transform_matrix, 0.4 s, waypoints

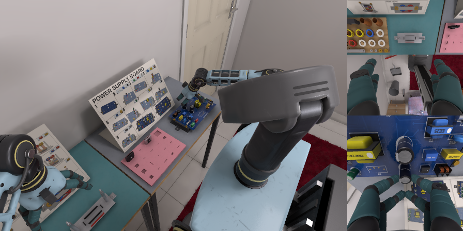R 513 -429 72, 42 2 -91, 0 100 2, 19, tips 18 -17 130, 19 18 131, -19 6 127, -19 -7 127. L 383 281 319, 0 0 -100, 0 -100 0, 112, tips 19 66 131, 19 -66 131, -19 -66 131, -19 66 131. Base. Camera 70 247 814, 41 -55 -73, -79 -61 2
right matrix: -0.909 0.000 0.417 0.513 0.007 1.000 0.016 -0.429 -0.417 0.017 -0.909 0.072; gripper: 0.019; thumb: 0.018 -0.017 0.130; index: 0.019 0.018 0.131; middle: -0.019 0.006 0.127; ring: -0.019 -0.007 0.127
left matrix: 1.000 0.000 -0.002 0.383 0.000 -1.000 -0.001 0.281 -0.002 0.001 -1.000 0.319; gripper: 0.112; thumb: 0.019 0.066 0.131; index: 0.019 -0.066 0.131; middle: -0.019 -0.066 0.131; ring: -0.019 0.066 0.131
base: 0.000 0.000 0.000

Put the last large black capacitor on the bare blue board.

right matrix: -0.909 0.000 0.417 0.513 0.007 1.000 0.016 -0.429 -0.417 0.017 -0.909 0.073; gripper: 0.028; thumb: 0.018 -0.022 0.131; index: 0.019 0.023 0.131; middle: -0.019 0.011 0.127; ring: -0.019 -0.011 0.127
left matrix: 1.000 0.000 -0.001 0.383 0.000 -1.000 -0.002 0.281 -0.001 0.002 -1.000 0.319
